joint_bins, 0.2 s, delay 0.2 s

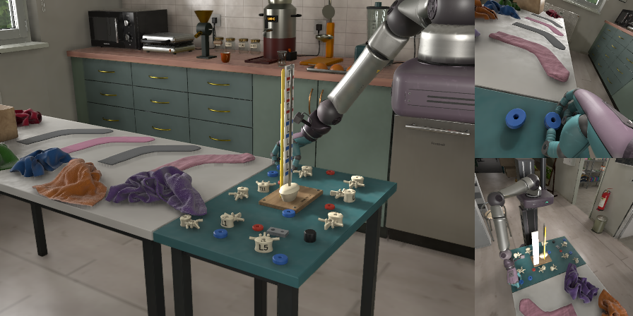R joints 63 97 32 61 44 10 -86, 562 -321 -4, 11 30 -95, 94 -35 0, 15, tips 18 25 106, 17 67 108, 6 44 69, -10 40 61, -21 39 55. Torso joints 792. Base. Camera -64 1127 561, 45 -83 -32, -88 -47 -1

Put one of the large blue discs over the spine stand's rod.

127 118 125 137 130 124 133 32 128 128 128 128 128 128 128 128 128 128 128 128 128 128 128 128 128 128 128
